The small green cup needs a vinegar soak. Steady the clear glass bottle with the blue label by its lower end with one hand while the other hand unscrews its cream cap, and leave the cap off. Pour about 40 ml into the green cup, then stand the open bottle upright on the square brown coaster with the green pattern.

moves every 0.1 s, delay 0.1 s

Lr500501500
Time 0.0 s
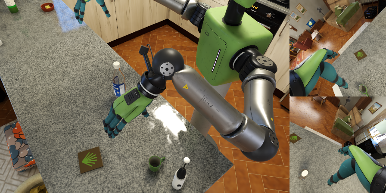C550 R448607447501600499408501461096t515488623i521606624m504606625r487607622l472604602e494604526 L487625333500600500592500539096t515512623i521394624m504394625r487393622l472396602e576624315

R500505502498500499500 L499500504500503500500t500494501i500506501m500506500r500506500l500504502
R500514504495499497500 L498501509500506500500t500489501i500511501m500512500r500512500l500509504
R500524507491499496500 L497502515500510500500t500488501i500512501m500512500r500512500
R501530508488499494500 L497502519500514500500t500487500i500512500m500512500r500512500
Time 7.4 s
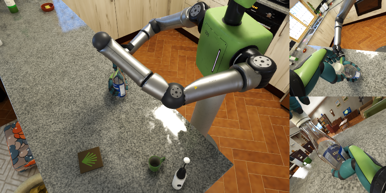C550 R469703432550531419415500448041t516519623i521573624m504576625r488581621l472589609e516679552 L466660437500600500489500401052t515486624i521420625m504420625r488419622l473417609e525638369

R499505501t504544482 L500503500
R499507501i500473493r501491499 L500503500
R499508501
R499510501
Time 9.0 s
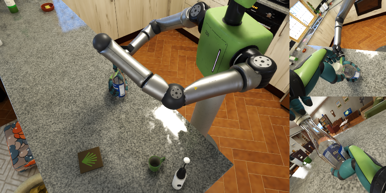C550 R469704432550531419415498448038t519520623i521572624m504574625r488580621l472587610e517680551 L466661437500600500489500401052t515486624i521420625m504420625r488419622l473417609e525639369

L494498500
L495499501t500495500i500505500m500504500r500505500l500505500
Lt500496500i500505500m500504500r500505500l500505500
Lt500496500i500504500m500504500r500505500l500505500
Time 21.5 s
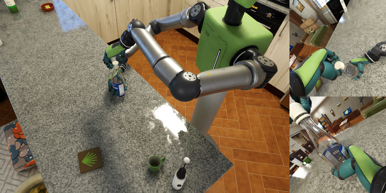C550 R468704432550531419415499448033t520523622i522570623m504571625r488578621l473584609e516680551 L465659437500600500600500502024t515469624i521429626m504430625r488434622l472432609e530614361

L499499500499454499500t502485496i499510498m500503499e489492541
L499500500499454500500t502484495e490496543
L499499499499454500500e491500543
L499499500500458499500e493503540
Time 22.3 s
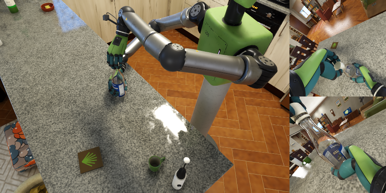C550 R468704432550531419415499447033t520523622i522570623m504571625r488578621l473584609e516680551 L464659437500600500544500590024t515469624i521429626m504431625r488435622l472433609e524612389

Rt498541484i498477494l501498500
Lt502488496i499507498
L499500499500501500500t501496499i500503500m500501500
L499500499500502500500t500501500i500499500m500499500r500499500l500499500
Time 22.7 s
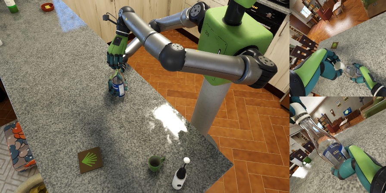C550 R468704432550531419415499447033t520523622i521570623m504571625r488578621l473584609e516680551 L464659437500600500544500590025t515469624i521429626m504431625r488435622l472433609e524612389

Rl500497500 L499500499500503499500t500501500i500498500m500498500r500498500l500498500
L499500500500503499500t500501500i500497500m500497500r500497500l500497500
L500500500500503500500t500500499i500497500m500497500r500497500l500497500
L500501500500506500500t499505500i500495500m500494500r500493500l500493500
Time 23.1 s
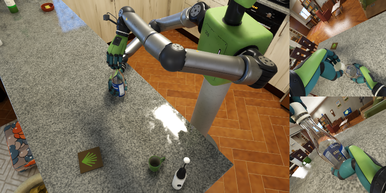C550 R468704432550531419415499448033t519523622i521570623m504571625r488578621l473584609e516680551 L464659437500600500546500589030t515474625i521428626m504429625r488433622l472431609e524611389

Rl500496501 L500501500501520500500t499509500i500495500m500494500r500491500l500491500
L499501500501536499500t499510500i500498500m500497500
L500501499500543500500t500506500e508498460
L500502500500544500500t501501500e510500459
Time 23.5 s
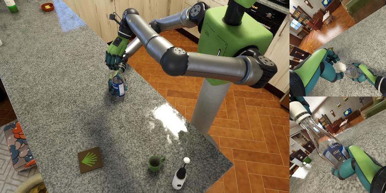C550 R468704432549531419415499448033t519523622i520570623m504571625r488578621l473584609e517680551 L464659437500600500570500571044t514482625i521423626m504423625r488424622l472422609e525611381

Rl500497500 L500502501501544500500e511506460
L500501500501541500500e510510464
L500501500501526500500
L500500500501510500500
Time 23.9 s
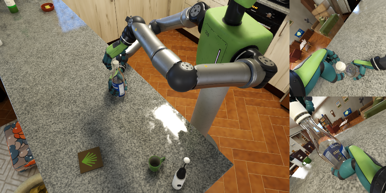C550 R468704433549531419415499448033t519523622i520570623m504571625r488578621l473584609e517680551 L464659437500600499599500515045t515483625i521423626m504424625r488423622l472421609e529613364

L499500501
hold
Lt500497500i500504500m500503500r500503500l500502500
Ri500478495l500496501 L500501500500499500500t500494500i500506500m500505500r500506500l500505500
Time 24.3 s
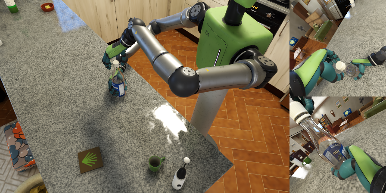C550 R468704432549531419415499448033t519523622i520570623m504571625r488578621l473584609e517680551 L464659437500600500600500506045t515483625i521423626m504424625r488423622l472421609e530614362

L500501500500498500500i500506500
L499500500500498500500t500495500i500507500m500505500r500506500l500505500
L499500500500498500500t500496500i500504500m500505500r500506500l500505500
Lt500496500i500501499m500505500r500506500l500505500
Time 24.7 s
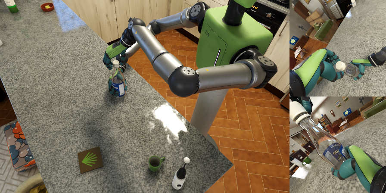C550 R468704433549530419415499448033t519523622i522570623m504571625r488578621l473584609e517680551 L464659437500600500600500508033t515477625i521429626m504429625r488430622l472426609e530614363

L500501500500499500500t500495500m500505500r500506500l501505500
L500500500500498500500t500495500m500505500r500506500l501505500
Lt500495500m500505500r500506500l500505500
L499500500500499500500t500501500i499500500m500505500r500506500l500505500
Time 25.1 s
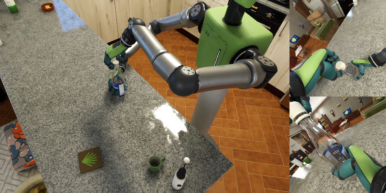C550 R468704433549531419415499448033t519523622i522570623m504571625r488578621l473584609e517680551 L464660437500600500599500511026t515473625i521429625m504435625r488437622l473433609e530613363

L499500500500496500500t500495499i499502500m500501500r500498500l500501500
L499500500500481499500t501488497i500506499m500501499
L499500501500465499500t501485496e492491531
L499499501499457500500i500506499m500502499e491490539
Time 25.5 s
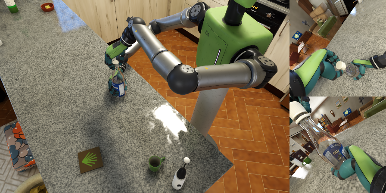C550 R468704433549531419415499448033t519523622i522570623m504571625r488578621l473584609e517680551 L464659437500600500597500523023t515471625i521430625m504437625r488439622l473436609e529613366

L499498500499455500500t504486496i499507499m500503499e491495542
L498498500499455500500t505485495i499508498e492500542
L498499500499458500500t504484495e493503540
L498499499499474500500
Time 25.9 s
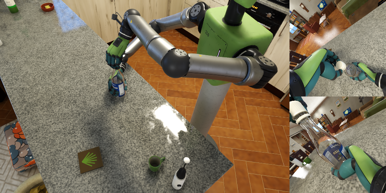C550 R468704432550530419415500448033t519523622i522570623m504571625r488578621l473584609e516680551 L465659437500600501564499577021t514470624i521430626m504438625r488437622l473436609e525611383

Li500509498
hold
L499500499500499500500t504485495
hold
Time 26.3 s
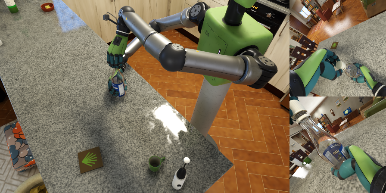C550 R468704432550530419415500448033t519523622i522570623m504571625r488578621l473583609e516680551 L465659437500600500545500589021t514469624i521430625m504438625r488437622l473436609e524611389

L498500499
L498499499
L498494499
L498487499
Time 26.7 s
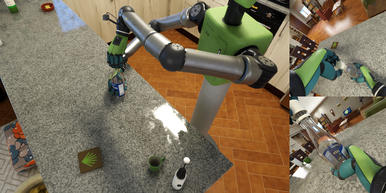C550 R468704432550531419415500448033t519523622i522570623m504571625r488578621l473583609e516680551 L465659437500600500544500590021t514469624i521430625m504438625r488437622l473436609e524611389

L497480498500501500500
Rm501491496r499492498l500497500 L497476496500504500500t504484496i499511498m501503499r500502499l500501500
L495483491500508500500
L492493486500512500500
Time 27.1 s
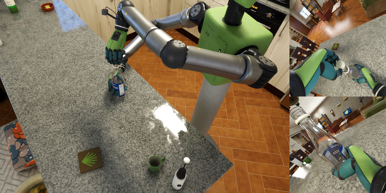C550 R468704433550531419415499448033t519523622i522570623m504571624r488578621l473584609e516680551 L464651436500600500546500589020t516468623i521428626m504439625r488438622l473436609e525608389

L490501483500515500500t501487496i499514497m500503499
L490503482500517500500e505499473
L489504481500518501500e506499471
L489504480500518501500
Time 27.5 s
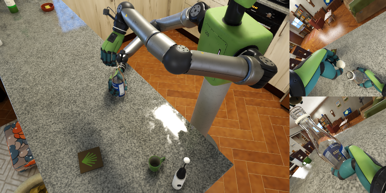C550 R468704433550530419415499448033t519523622i522570623m505571624r488578621l473584609e517680551 L460650430500600500564500577019t517468624i521428626m504439625r488439621l473437609e527607379

L489505480501518500500
L489504481501518500500
L489505481500518500500t499486495m500502499
L490507482500518500500
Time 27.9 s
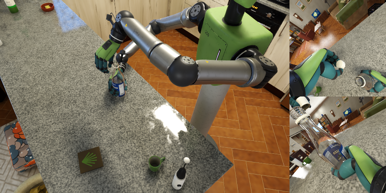C550 R468704433550530419415499448033t519523622i522570623m505571624r488578621l473584609e517680551 L456651421500600500583500556019t517468624i521428626m504439625r488439621l473437609e530609367

L492514486500518500500
L495521491501518500500
L497526494501518500500e506515481
L497527495500518501500
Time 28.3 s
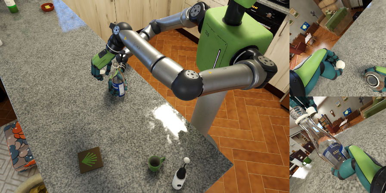C550 R468704433550530419415499448033t519523622i522570623m505571624r488578621l473584609e517680551 L453657415500600500595500532019t516468624i521429626m504439625r488439621l473437609e532614357

L497528496500518501500
L497528495501518500500
L498528495501518500500
L497528496501518500500
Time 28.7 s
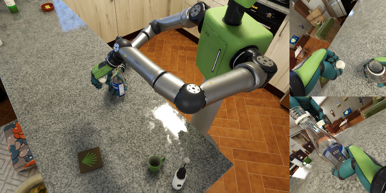C550 R468704433549530419415499448033t519523622i522570623m505571624r488578621l473584609e517680551 L451669413500600500600500505019t515468624i521429626m504439625r488439621l473437609e535622350

L497528496500518500500
L497527495500518500500e504516492
L497528495501518500500e504516493
L497527495501518501500
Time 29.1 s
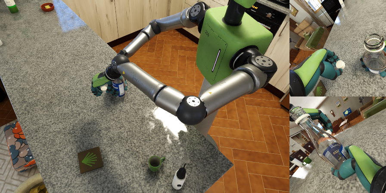C550 R468704433549530419415499448033t519523622i522570623m505571624r488578621l473584609e517680551 L451681411500600499597500477019t515468624i521429626m504439625r488439621l473437609e536630346

L498528496500518501500
L497529496500517500500
L498532497500514500500
L498535497500511500500
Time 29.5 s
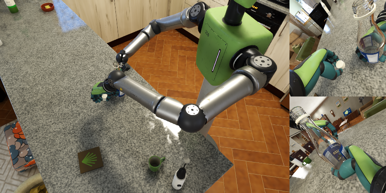C550 R468704433549530419415499448033t519523622i522570623m505571624r488578621l473584609e517680551 L449693409500600500588500452019t515468624i521429626m504439625r488439621l473437609e537639345

L499534498t501487496i500513496
Rt500541485m499491497r501492499l499495501 L499531500e500514504
L500525501e500510503
L500519500e500508502
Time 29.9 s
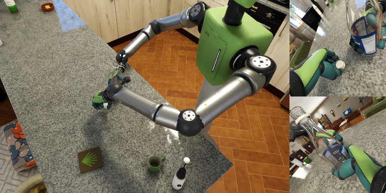C550 R468704433549530419415499448033t519523622i522570623m505571624r488578621l473584609e517680551 L449707408500600500583500444020t515468624i521429625m504439625r488439621l473437609e538647346

L500510499
Rl500497500 L500504500
hold
hold
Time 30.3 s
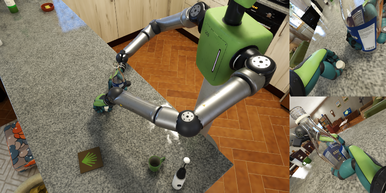C550 R468704433549530419415499448033t519522622i522570623m504571624r488578621l473584609e517680551 L449713408500600500583500444020t515468624i521429625m504439625r488439621l473437609e538650347

Rl500495501 L499502500
L499503500
L500504500
L500505500
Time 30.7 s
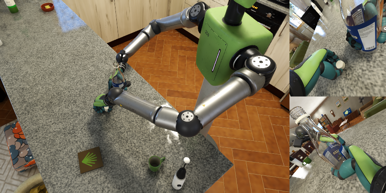C550 R468704433549530419415499448033t519522622i522570623m504571624r488578621l473584609e517680551 L449713408500600500583500444020t515468624i521429625m504439625r488439621l473437609e537650347

Ri498478494l500497501 L499505500
L499505500
L500505500
R499500500500500500500t500541484l500498500 L500500500t502486496m500501500
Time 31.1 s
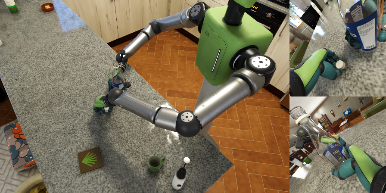C550 R468704433549531419415499448033t519522622i521570623m504571624r488578621l473584609e517680551 L449715408500600500583500444020t515468624i521429625m504439624r488439621l473437609e537651348

hold
hold
R500501500
hold
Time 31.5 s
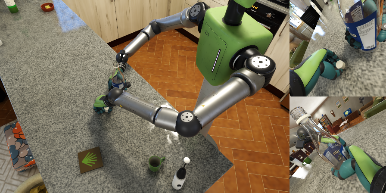C550 R468704433549530419415499448033t518523622i520569623m504571624r488578621l472584609e517681551 L449715408500600500583500444020t515469624i521429625m504439625r488439621l473437609e537651348

hold
Lt502489497i499510498
L500500499t501496499i500504499m500501500
Lt500501500i500499500m500499500
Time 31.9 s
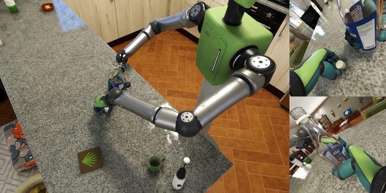C550 R468704433549530418415499448033t518522622i520569623m504571624r488578621l472584609e517681551 L449715408500600500583500444020t515469624i521429625m504439625r488439621l473437609e538651348

Li500499500r500498500l500498500
Lt500502500i500498500m500497500r500497500l500497500
Lt500502500i500498500m500497500r500496500l500496500
Lt500506500i500495500m500493500r500494500l500494500
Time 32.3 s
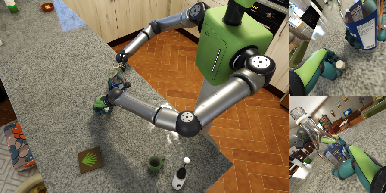C550 R468704433549530418415499448033t518522622i520569623m504571624r488578621l472584609e517681551 L449715408500600500583500444024t515471624i521427625m504437625r487438621l473435609e538651347

Lt500512500i500490500m500487500r500488500l500487500
Lt500511500m500488500r500487500l500487500
Lt500508500l500491500
Li500499500
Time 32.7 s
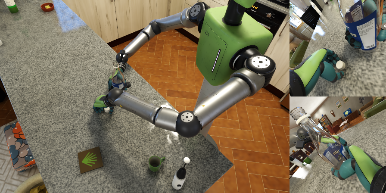C550 R468704433549530418415499448033t518522622i520569623m504571624r488578621l472584609e517681551 L449715408500600500583500444044t515480624i521418625m504425625r487426621l472423610e538651347

Li500502500
Li500504500
L500495500i500504500
L500487500i500504500
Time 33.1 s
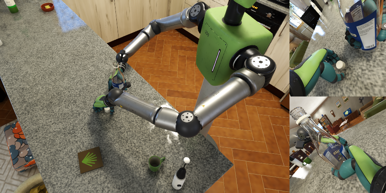C550 R468704433549530418415499448033t518522622i520569623m504571624r488578621l472584609e517681551 L449715408500600500583500444048t515484624i521419625m504423625r487422621l472419610e538651347

L500477500
L500470499
L502462495500498500500
L505456490500495500500e506474487
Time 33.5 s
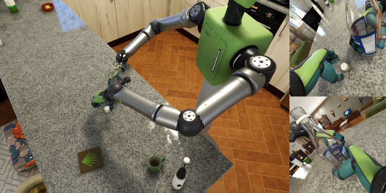C550 R468704433549530418415499448033t518522622i520569623m504571624r488578621l472584609e517681551 L449704408500600500583500444047t515484624i521422625m504423625r487422621l472419610e538647346

L509454483500491500500e511470482
Ri500479495m501491497r500492498l500497501 L513454478500488499500e515471480
R500495500 L515455475500487499500e517474479
R500487500 L515455474500486500500e519474480
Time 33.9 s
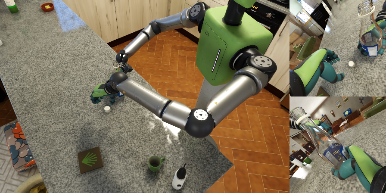C550 R468704433549530418415499448033t518522622i520570623m504571624r488578621l472584609e517681551 L454684400500600500590500457047t515484624i521422625m504423625r487422621l472419610e542635339

R500476498 L516456474500486499500
R501470494501500501500 L516457474500486499500
R504472480504499504500t505540485m500496498r500493499 L516456473500485500500
R506480465506498507500 L515456473500485500500
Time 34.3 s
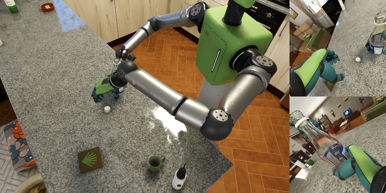C550 R469694430549532419415499448029t515524622i520568623m505567623r488576620l472585609e514676553 L461665389500600500597500478047t515484624i521423625m504423625r487422621l472419610e551625331

R508489455507498508500e467472475 L515456473500486499500e517475491
R509496451508498508500t506540485e464467468 L515457474499486499500
R509498451509498509500e464462462 L515457474499486499500
R509499451508499509500e467462458 L515459475500487500500
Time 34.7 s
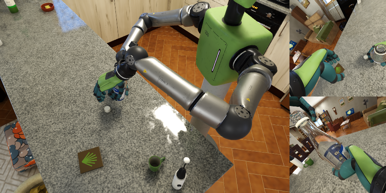C550 R473692411548546425417495444029t516524622i520568623m504567623r487575620l472585610e501665543 L468645377500600500600500500047t515484624i521423625m504423625r487422621l472419610e559615326

R509499451508499509500e475475455 L513463478500488500500
R509499451509498509500e484496453 L512467481500489499500
R508500450509498509500e490508451 L509474485500491499500
R509500449508499508500e493507448 L506480489499494500500
